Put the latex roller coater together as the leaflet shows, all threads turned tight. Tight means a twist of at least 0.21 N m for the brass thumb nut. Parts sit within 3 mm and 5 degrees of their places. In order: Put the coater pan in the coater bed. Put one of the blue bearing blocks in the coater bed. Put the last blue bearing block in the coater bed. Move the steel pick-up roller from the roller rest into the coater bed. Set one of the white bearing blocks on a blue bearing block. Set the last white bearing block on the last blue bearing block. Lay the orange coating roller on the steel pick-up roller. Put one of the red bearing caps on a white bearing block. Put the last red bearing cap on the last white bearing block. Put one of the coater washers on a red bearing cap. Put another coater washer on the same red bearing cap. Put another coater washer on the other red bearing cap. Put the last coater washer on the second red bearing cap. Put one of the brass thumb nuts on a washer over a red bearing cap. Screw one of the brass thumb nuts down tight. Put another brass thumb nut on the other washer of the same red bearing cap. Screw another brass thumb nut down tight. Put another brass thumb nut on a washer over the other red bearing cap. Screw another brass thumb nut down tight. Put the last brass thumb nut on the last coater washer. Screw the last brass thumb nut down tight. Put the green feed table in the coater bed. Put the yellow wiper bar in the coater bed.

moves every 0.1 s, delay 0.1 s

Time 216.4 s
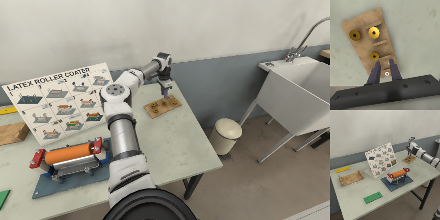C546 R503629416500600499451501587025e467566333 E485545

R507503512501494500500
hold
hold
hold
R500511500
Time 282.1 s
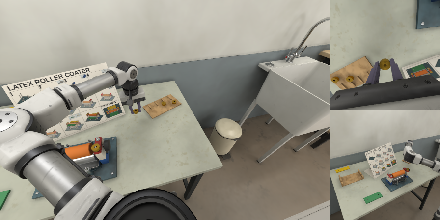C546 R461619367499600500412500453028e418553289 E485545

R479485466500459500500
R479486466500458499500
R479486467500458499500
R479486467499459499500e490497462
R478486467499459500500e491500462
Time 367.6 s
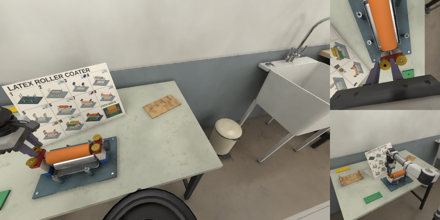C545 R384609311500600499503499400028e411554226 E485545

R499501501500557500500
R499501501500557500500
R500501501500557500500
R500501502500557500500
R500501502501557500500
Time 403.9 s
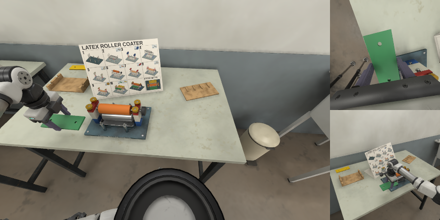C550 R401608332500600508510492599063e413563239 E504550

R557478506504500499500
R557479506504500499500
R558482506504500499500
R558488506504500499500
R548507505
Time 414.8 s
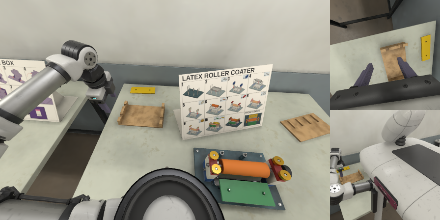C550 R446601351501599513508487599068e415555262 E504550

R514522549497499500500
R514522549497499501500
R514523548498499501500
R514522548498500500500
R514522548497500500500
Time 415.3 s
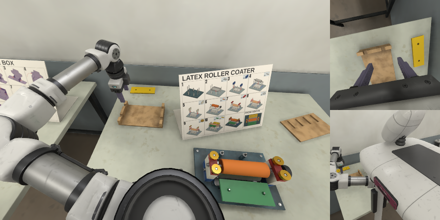C550 R453612375500600508506492599068e422558289 E504550

R513522548497499500500
R514523548498499500500
R514522548498499500500
R513522546498500501500
R512520543498500501500
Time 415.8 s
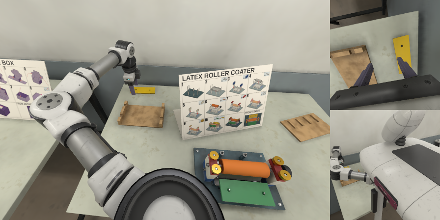C550 R461623399500600502505498600068e438565313 E504550

R510517535498499500500
R507512526
R503507514
hold
hold
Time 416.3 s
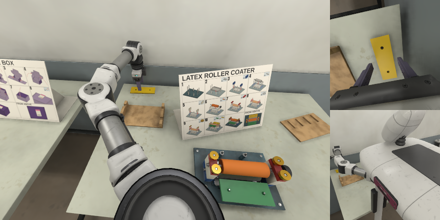C550 R464630413500600500505500600068e450569324 E504550

R499499500500500500500
R500499500
hold
hold
R503511498
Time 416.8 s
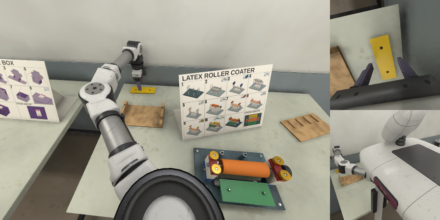C550 R464629413500600500505500600068e450569324 E504550

R507522497
R506525498500499500500
R503519500
R501510500
R500504500
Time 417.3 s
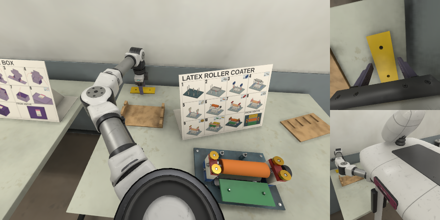C550 R466638412500600500504500600068e450573324 E504550

hold
R500500500500500500475
R500500500
hold
hold
hold
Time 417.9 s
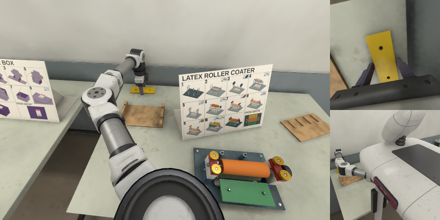C550 R466639412500600500504500600056e450573324 E504550

hold
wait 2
R500484500
R500466499
R501451494
R504449486
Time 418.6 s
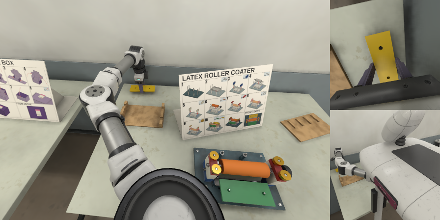C550 R466630412500600500504500600055e449567323 E504550

R507456472
R510466459
R511478449499501500500
R513485446
R513490444
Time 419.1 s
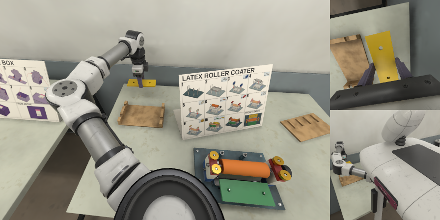C550 R471612394499600500505500600055e435557309 E504550

R513491443
R513492443500501499500
R514492443e479496464
R514492443
R514492444
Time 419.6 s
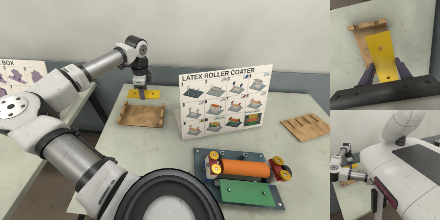C550 R477608365499600501506499600055e424553290 E504550

R515491444
R518491445
R521491446499501499500
R525491447
R529490449
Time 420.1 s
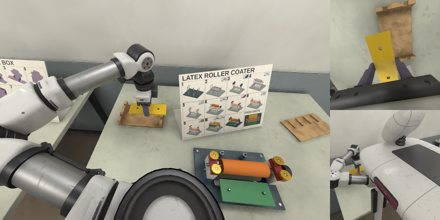C550 R486604337500600501506499600055e419549276 E504550

R534490452
R539490457498501499500
R543490460
R548489466497501499500
R552490470496501499500e523489547
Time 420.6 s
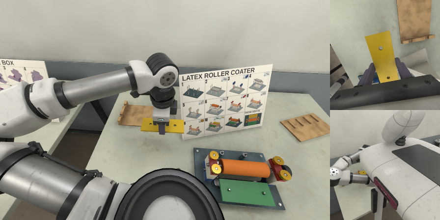C550 R503599314499600499507501600055e423540279 E504550

R556490477496501499500e531500564
R557491483496501499500e540500567
R559490488497500499500e549497565
R559491492497500500500e557499562
R560492494497500500500e561506559
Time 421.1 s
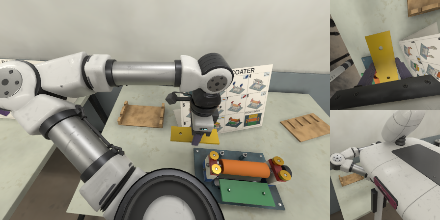C550 R531594305499600494508506599055e445539311 E504550

R559492495497501499500e562502547
R559494494497501499500e563503540
R558499494497501499500e563507534
R553513495497500500500e558511528
R545528497498500500500e548509519
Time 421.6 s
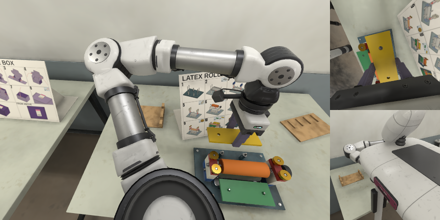C550 R560592302498599488509512599055e477542331 E504550

R529542498e529515514
R513550500e513520510
R502546501
R499536501
R499523500
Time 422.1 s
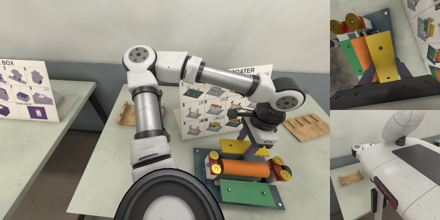C550 R570613301498599487509513599055e486550336 E504550

R500513500
R500507500
R500505500
R500505500
R500503500
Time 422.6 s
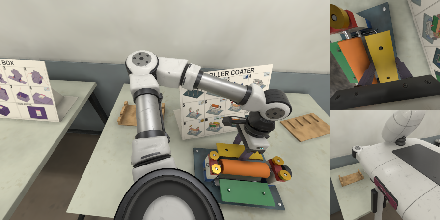C550 R570619301499599487509513599055e486552336 E504550

hold
hold
R499500500
R498502501
R497504502501500500500
R497505503
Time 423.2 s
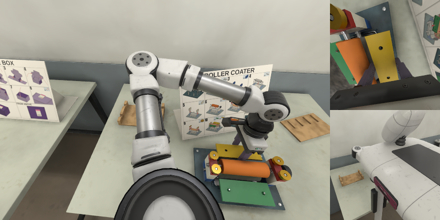C550 R570620301499599487509513599055e485552336 E504550

R497505503
R498505502
R499505500
R500506499
R501506500501499500500
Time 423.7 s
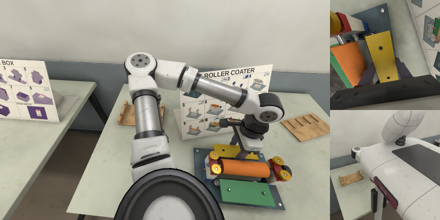C550 R569623302499599488509512599055e485553336 E504550

R500507500
R500506500500500500500
R499506500
R500505500
hold
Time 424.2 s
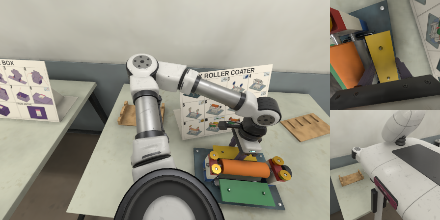C550 R569626302499599488509512599055e485554337 E504550

R500500500
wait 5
R500500500500500500510
R500500500500500500506
hold
hold
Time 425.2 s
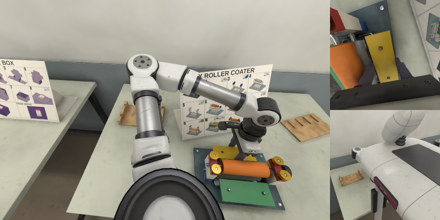C550 R569626302498599488509512599065e485554337 E504550

hold
hold
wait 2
R500487502
R500475503
R500468502
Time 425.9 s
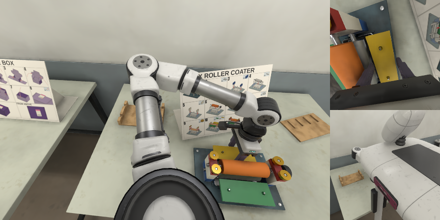C550 R569623303499599488509512599061e484552336 E504550

R500467501500500500520
R497462504
R492457508502500500500
R488456513504500500500
R485457516505500500500
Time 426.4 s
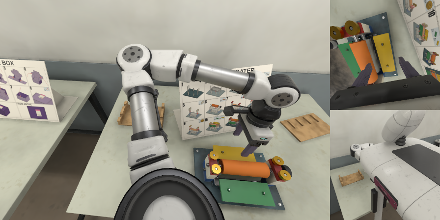C550 R568606305499599489509511599081e481545333 E504550

R484460518505500499500
R484463519505500499500
R486470516505500500500
R489477511
R495488506502500500500
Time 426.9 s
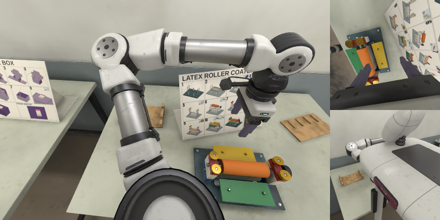C550 R560585314500600499509501600081e471536327 E504550

R498496503
hold
hold
hold
hold
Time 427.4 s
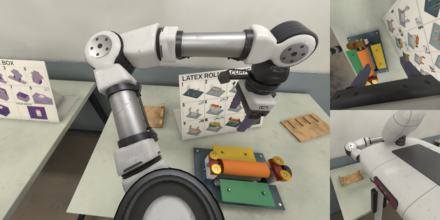C550 R559583315500600500509500600081e470536326 E504550

hold
hold
hold
hold
hold
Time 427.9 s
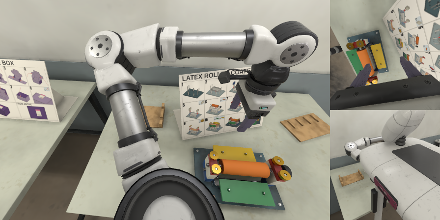C550 R559583315500600500509500600081e470536326 E504550

done
